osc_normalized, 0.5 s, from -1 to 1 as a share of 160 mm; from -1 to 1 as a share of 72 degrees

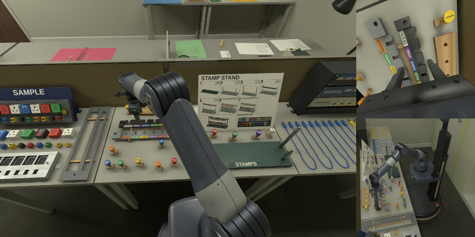R 577 325 84, 0 -1 -100, 100 -1 0, 64. Head -3 50. Camera 18 151 717, 64 -3 -77, -5 -100 0

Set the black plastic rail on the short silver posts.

[0.006, 0.001, -0.265, 0.000, 0.000, 0.000, -0.17, 0.000, 0.000]
